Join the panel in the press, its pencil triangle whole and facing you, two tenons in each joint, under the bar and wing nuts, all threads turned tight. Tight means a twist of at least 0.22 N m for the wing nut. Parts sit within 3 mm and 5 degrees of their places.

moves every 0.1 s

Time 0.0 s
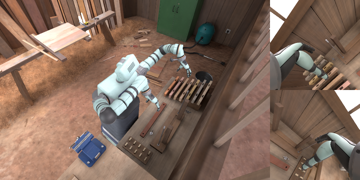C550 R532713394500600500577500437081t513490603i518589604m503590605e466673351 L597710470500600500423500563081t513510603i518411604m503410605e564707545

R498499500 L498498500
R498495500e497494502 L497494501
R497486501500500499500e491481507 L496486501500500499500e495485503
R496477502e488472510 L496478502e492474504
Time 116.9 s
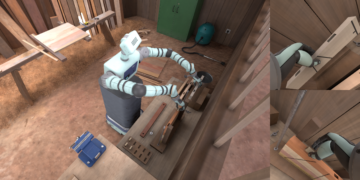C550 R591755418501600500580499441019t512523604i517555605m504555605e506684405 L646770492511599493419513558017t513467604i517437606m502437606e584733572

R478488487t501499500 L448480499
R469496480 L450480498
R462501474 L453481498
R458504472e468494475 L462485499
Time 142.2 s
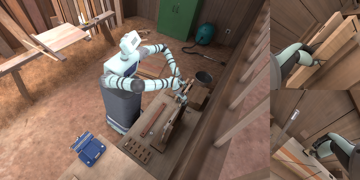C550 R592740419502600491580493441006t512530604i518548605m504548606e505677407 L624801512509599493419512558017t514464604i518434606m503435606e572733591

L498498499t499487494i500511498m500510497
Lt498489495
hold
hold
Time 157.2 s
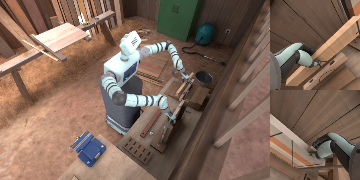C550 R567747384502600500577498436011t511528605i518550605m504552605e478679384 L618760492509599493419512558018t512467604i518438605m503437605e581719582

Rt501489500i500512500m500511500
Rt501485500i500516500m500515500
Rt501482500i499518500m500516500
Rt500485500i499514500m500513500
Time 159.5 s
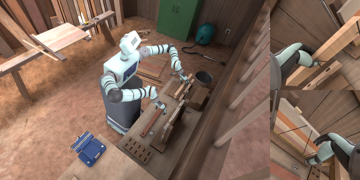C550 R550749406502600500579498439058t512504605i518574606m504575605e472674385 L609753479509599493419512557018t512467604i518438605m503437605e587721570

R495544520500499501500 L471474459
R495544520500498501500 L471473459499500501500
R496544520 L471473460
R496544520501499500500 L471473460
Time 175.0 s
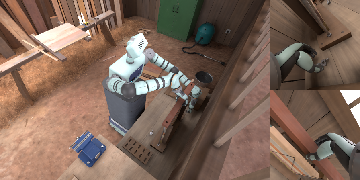C550 R580712401496600496584501446034t516515606i518563606m503562608e492662387 L632808447502600509526491596041t512487604i518434605m503434605e594749520

hold
L499497501
hold
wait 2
L499497501
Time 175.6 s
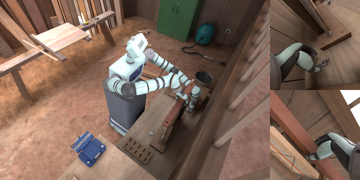C550 R580712401496600496584501446034t516515606i518563606m503562608e492662387 L632808448502600509526491596041t512487604i518434605m503434605e594749520

hold
hold
hold
L499506500500499500500
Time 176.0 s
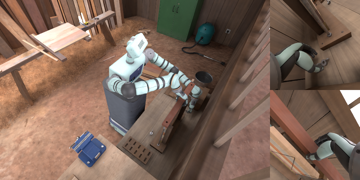C550 R580712401496600496584501446034t516515606i518563606m503562608e492662387 L633808448502600509526491596041t512487604i518434605m503434605e594749520

L499513500
R499497500 L499515501500499499500
L499514501
L499513501
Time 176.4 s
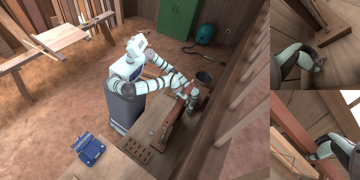C550 R580711401496600496584502446034t516515606i518563606m503562608e492662387 L633815448502600509525491596041t512487604i518434605m503434605e592751517

L498512500
L498507500
hold
hold
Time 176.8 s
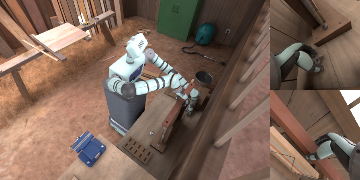C550 R580711401496600496584501446034t516515606i518563606m503562608e492662387 L633819447503600509525491596041t512487604i518434605m503434605e591752515

R497509503499500501500
R496520504
R497518503499500500500 Li499500501
R497511501
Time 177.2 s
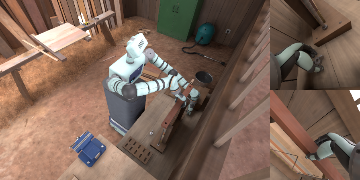C550 R579718402495600495584501446034t516515606i518563606m503562608e493664387 L633819447503600509525491596041t512487604i518435605m503434605e591752515

R498508501
R499507500
R499503500
hold
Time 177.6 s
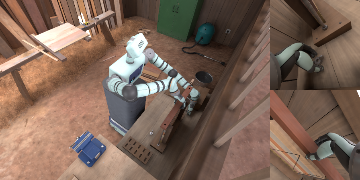C550 R579722402495600495584501446034t516515606i518563606m503562608e493665386 L633818447503600509525491596040t512487604i517435606m503434605e591752515

hold
Li500499500
hold
Lt501490500m500504501
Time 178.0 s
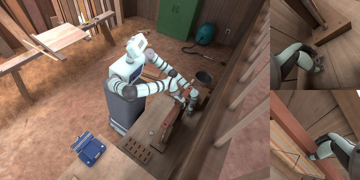C550 R579722402495600495584501446034t516515606i518563606m503562608e493665386 L633818447503600509525491596040t512487604i517435606m503434605e591752515

Li501506500
Lt501491500i501504501m500504501
Lt501492500m500504501
Lt501495500m500505500
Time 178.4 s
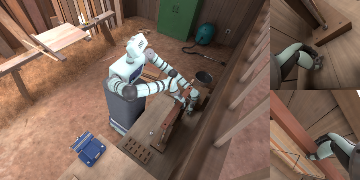C550 R579722402495600495584501446034t516515606i518563606m503562608e493665386 L633818447503600508525491596027t514478605i518438606m503438606e591752515

L498499502m500505500
Lm500506499
Lm500506499
Lt500499500m500506499
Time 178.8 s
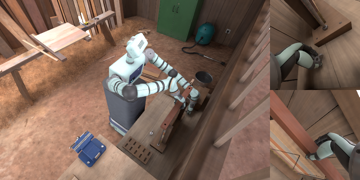C550 R579722402495600495584501446034t516515606i518563606m503562608e493665386 L633818447503600508525491596022t514475605i518438607m503444606e591752515

Lt500498500m500506500
Lt499496499m501506499
Lt499495499m501507499
Lm501508497
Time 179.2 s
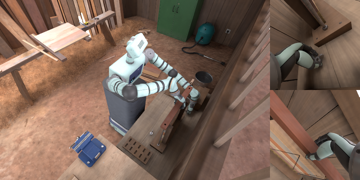C550 R579722402495600495584501446034t516515606i518563606m503562608e493665386 L633818447503600508525491596021t514476605i518438607m503447607e591752515

Lt498494499
L498498501t498494498
hold
L499498501t498497499i500501500m500501499
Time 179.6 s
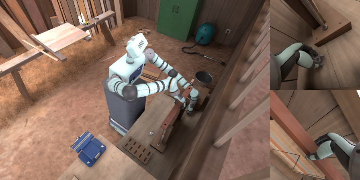C550 R579722402495600495584501446034t516515606i518563606m503562608e493665386 L633818447503600509525491596020t514475605i518438607m504448606e591752515

Lt498496499i500502500m499500499
Lt498494499i500503500
Lt498493498i500503500m499502498
Lt499492499i499507499m500504498
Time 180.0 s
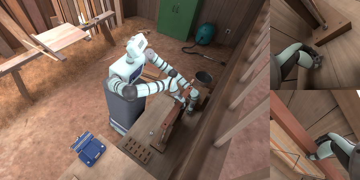C550 R579722402495600495584501446034t516515606i518563606m503562608e493665386 L633818447503600509525491596018t512474604i518440607m502446606e591752515

Lt499493498i499508498m501507497
Lm502508497
Lt499495498
hold
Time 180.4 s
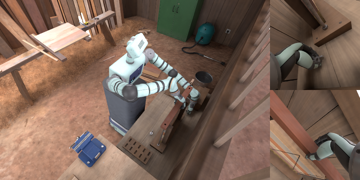C550 R579722402495600495584501446034t516515606i518563606m503562608e493665386 L633818447503600509525491596017t511475605i518444606m504447605e591752515

Lm501507498
Lt501491498
hold
hold
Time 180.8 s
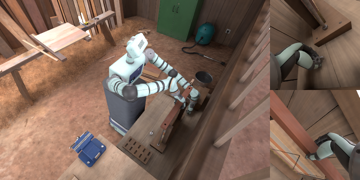C550 R579722402495600495584501446034t516515606i518563606m503562608e493665386 L633818447503600509525491596017t511476605i518445606m505448606e591752515

hold
R499499500500500501500
hold
R499500500
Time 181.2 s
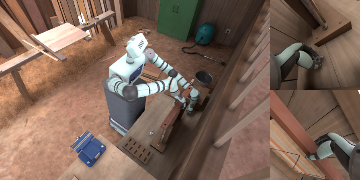C550 R579722401494600495584502446034t516515606i518563606m503562608e494665386 L633818447503600509525491596017t511476605i518445606m505448606e591752515

R499501501
R498502501
R498502501
R499504500
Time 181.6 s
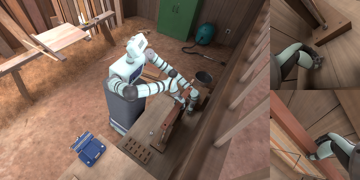C550 R579724402494600495584502446034t516515606i518563606m503562608e494666386 L633818447503600509525491596017t511476605i518445606m505448606e591752515

R499507500
R498511501
R498512501
R499511501500499500500
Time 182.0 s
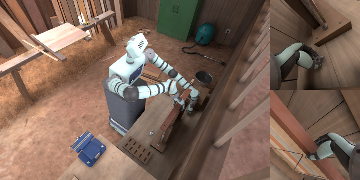C550 R579729402494600495584502446034t516515606i518563606m503562608e495668385 L633818447503600509525491596017t512476605i518445606m505448606e591752515

R499510501
R498507501
R498504500
hold
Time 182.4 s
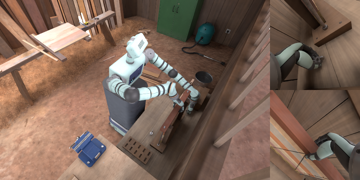C550 R579733402494600495585502447034t516515606i518563606m503562608e496670384 L633818447503600509525491596017t512476605i518445606m505448606e591752515

hold
hold
R499499501t498503499i500494499m500494498 L498482501
Rt500501500i500500501m500499500 L498466501
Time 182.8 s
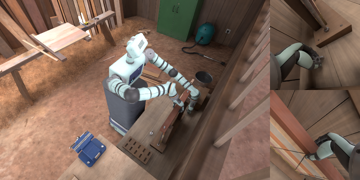C550 R579734402494600495585502447036t516514606i518562606m503561607e496670384 L633814447503600509525491596017t512476605i518445606m505448606e592751517

Rt500499500i500501500m500501500 L497456503
Ri500502500m500503500 L495450503500498500500
Rt500499500i500503499m500503500 L492451504500491501500
R498496500t500498500i500503500m500503500 L489454506500485501500
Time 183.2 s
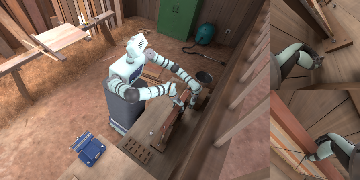C550 R579733402494600495585502447040t516512606i518565606m503564608e496670384 L630794449502600509516491598017t512476605i518445606m505448606e597746527

R498484501t499494499i500507500m500506499 L487456508500482500500
R497474503t498492498i500510499m500509498 L485457509500481500500
R492475511t498492498i500510499m501510498 L485457509500482501500
R486483519t498495499i500505499m501506499 L485457509500482501500
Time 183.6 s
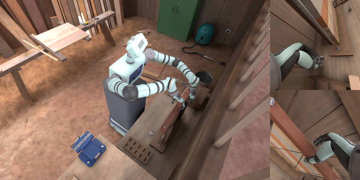C550 R577725405494600495585502447057t514505605i518575605m503574606e494666385 L624775453500600509488491599017t512476605i518445606m505448606e600738539

R480494528501500499500i500501500 L485457508500481500500
R476505533 L485457508500481500500
R475514527501500499500t499500500i500499500 L485456508500481500500
R475522516 L485457508500482501500
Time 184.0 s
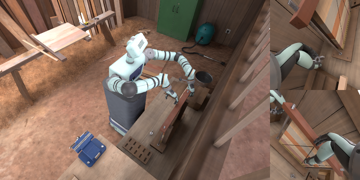C550 R567729417496600496585501447059t513503605i518575605m504575606e492662388 L618757456498600509460491591017t512476605i518445606m505448606e603726545

R476531500e496507492 L485457508500482501500
R477539488501500500500t500501500 L485457507501481500500
R478542483 L485457506501481500500
R477543481501500499500 L485457504500482500500
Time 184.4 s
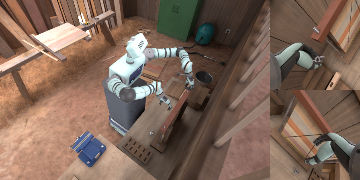C550 R558746412496600497585501447058t513504604i518575605m504575606e490667382 L612738459496600508436491577017t512476605i518445606m505448606e604712546

R477544481501500499500 L484459499500482500500
R477544481501500499500 L484462491500481500500
R478544480 L484465482501481501500
R478544480501500499500 L484468475501482500500
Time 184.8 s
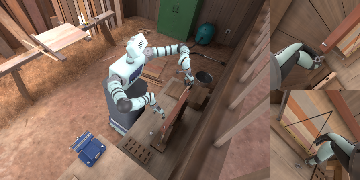C550 R548767404498600498585501447058t513504604i518575605m504575606e485681373 L606723454493599507417490556017t512476605i518445606m505448606e604696537

R478544481 L484470473500483500500
R477544481e486533486 L486473474500484500500
R478544482500500499500e487532489 L497482478500488499500
R480545484e488532490 L507491482499494499500
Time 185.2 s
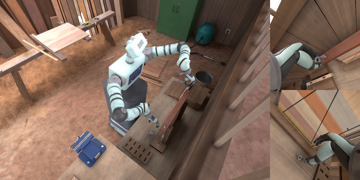C550 R539787395499600499585501447058t513504604i518575605m504575606e479696366 L602714443492599506408490537017t512476605i518445606m505448606e599683522

R486546489500500499500e495534493 L511501488499498500500
R492543493e502532497 L510505493
R496536497 L506505497
R498526500500500500500
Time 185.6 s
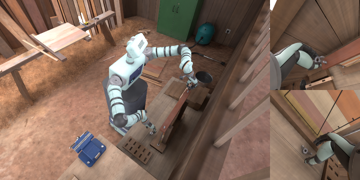C550 R536805392499600499585500447058t513504604i518575605m504575606e478710365 L606716439492599506407490537017t512476605i518445606m505448606e599686518

R499514501 L499499502
hold
R500499501
hold
hold
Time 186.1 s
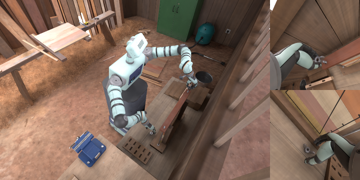C550 R536808392499600500585500447058t513504604i518575605m504575606e479713365 L606716440492600506407491537017t512476605i518445606m505448606e599686518

hold
L499498501
hold
R500498501
hold
R500498501 L500499502
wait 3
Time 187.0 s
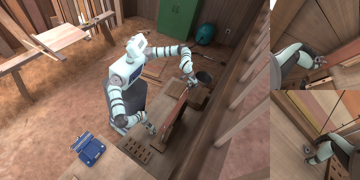C550 R536808392499600500585500447058t513504604i518575605m504575606e479713365 L606716440492600506407491537017t512476605i518445606m505448606e600686518

R500506501500500499500 L499503501
R501513502500499499500 L500506502
R500515501 L500505502
R500514501e506510502
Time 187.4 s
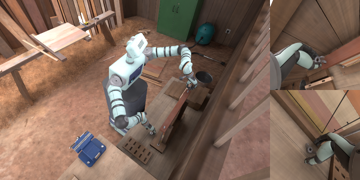C550 R536813393500600500585500448058t513504604i518575605m504575606e480717365 L607718440492600506407491537017t512476605i518445606m505448606e600688519

R499513501e506510503 L500499501
R499512501e504510502
R499507501
hold
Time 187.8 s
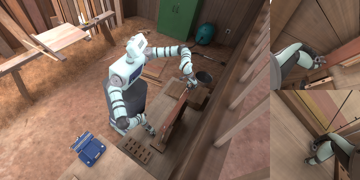C550 R536818393500600500585500448058t513504604i518575605m504575606e481721366 L607719440492600506407491537017t512476605i518445606m505448606e600688519

hold
L499499502
hold
Rt500503500i500497500m500497500
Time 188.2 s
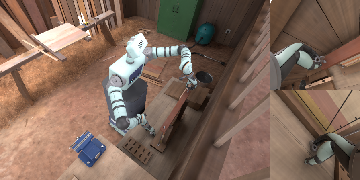C550 R536818393500600500585500448058t513504604i518575605m504575606e481721366 L607719440492600506407491537017t512476605i518445606m505448606e600688519

Rt500508500i500492500m500492500
Rt500502500i500499500m500499499
Rt500507500i500496500m500498499
Rt500503500i500497500m500496500 L499498501
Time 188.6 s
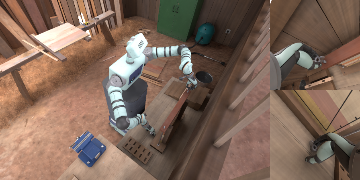C550 R536818393500600500585500448048t513510605i518570605m504571605e481721366 L607719440492600506407491537017t512476605i518445606m505448606e600688519

Rt500504500i500495500
Rt500504500i500495500
Rt500502500i500498500m500499500
Rt500508499i500495499m500497499
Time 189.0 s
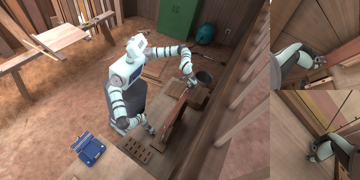C550 R536818393500600500585500448040t513514605i518565605m504566606e481721366 L607719440492600506407491537017t512476605i518445606m505448606e600688519

Rt500499500i500499500m500499500
Rt500506499i500495499m500497499
Rt500499500i500500501m500499500
hold
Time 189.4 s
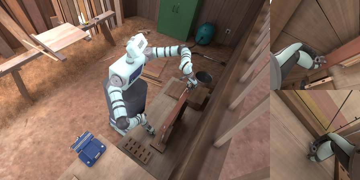C550 R536818393500600500585500448035t513516604i518563606m504564605e481721366 L607719440492600506407491537017t512476605i518445606m505448606e600688519

Ri500502500
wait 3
Rt501505500i500495500m500495500
Rt501508501i501496501m499496501
Ri501496501m499496501
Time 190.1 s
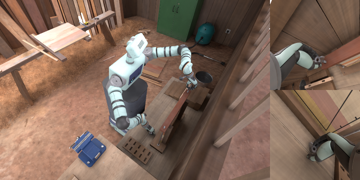C550 R536818393500600500585500448029t513519604i518561605m504561605e481721366 L607719440492600506407491537017t512476605i518445606m505448606e600688519

Rt501507500i500496500m499496501
Ri500496500m500495500
Ri500495500m500494500
Ri500496500m501494499
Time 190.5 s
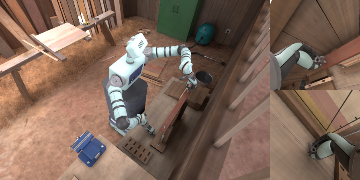C550 R536818393500600500585500448019t514525605i518557606m503557606e481721366 L607719440492600506407491537017t512476605i518445606m505448606e600688519

Ri499495500m501494499
Rt499503500i499494499m501493498
Rt499506499i499494499m500493498
Rt499508498i499493498m500493497
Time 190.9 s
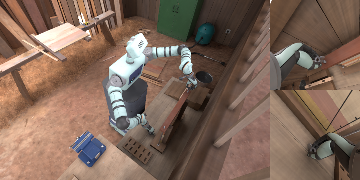C550 R536818393500600500585500448017t514523605i518552606m504553606e481721366 L607719440492600506407491537017t512476605i518445606m505448606e600688519

Rt499511498i500493498m500492497
R499497501t499513497i500493498 L499499501
R499485501 L499505501
R500471500 L499510501500500499500
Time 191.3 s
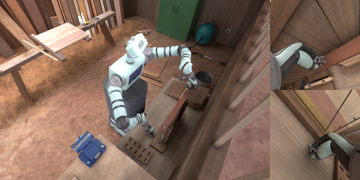C550 R536816393500600500585500448016t513523605i518551605m503552606e481719366 L607720440492600506407491537017t512476605i518445606m505448606e600688519

R499459500e492468496 L499508501
R498452498e489461497 L499504501
R495450494500498500500e479458497 L499502501
R491450490500496500500e470459499 L499502501
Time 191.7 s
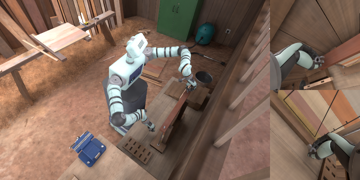C550 R535796391501600500586499449016t513523605i518551605m503552606e474704364 L607723440493600506407491537017t512476605i518445606m505448606e601690519

R490450486500495500500e465461501 L499502501
R491451484500496500500e464464506 L499501501
R493452483500499500500
R495452482500502500500
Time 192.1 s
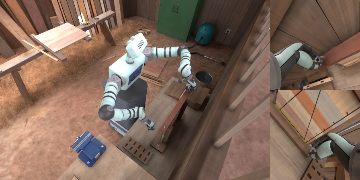C550 R531775384501600500589499454016t513523605i518551605m503552606e457688366 L607724440493600506407491537017t512476605i518445606m505448606e601691519

R496451481500503500500e464485509
R496452481500503501500
R496452481500503501500
R496452481500503500500
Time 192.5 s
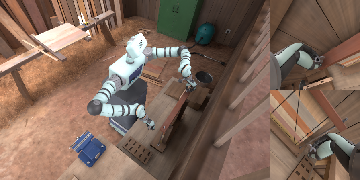C550 R530754375501600500586499450016t513523605i518551605m503552606e442682371 L607724440493600506407491537017t512476605i518445606m505448606e601691519

R496452481499503500500
R497452482
R500453484500502501500
R505455487500503500500
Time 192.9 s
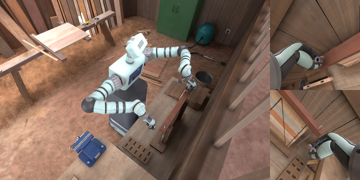C550 R529734367501600500585499447016t513523605i518551605m503552606e434681374 L607724440493600506407491537017t512476605i518445606m505448606e601691519

R516459494500503500500
R526463502500503500500e530476501
R532468507500503500500
R532474507499503500500 L499499502
